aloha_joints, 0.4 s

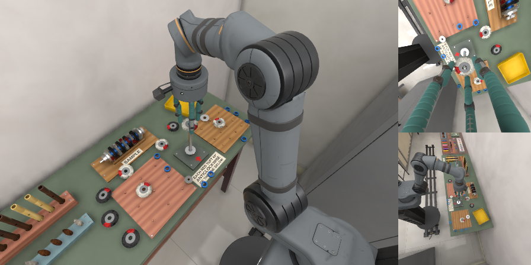R joints -4 20 16 94 -24 83 30, 547 -81 203, 0 0 -100, 94 35 0, 53. Torso joints 761. Base. Camera 252 240 726, 37 -47 -80, -77 -64 2
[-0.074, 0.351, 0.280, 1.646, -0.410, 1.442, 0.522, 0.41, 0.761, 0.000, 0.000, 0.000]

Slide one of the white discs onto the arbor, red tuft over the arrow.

[-0.107, 0.399, 0.344, 1.792, -0.319, 1.181, 0.596, 0.37, 0.761, 0.000, 0.000, 0.000]
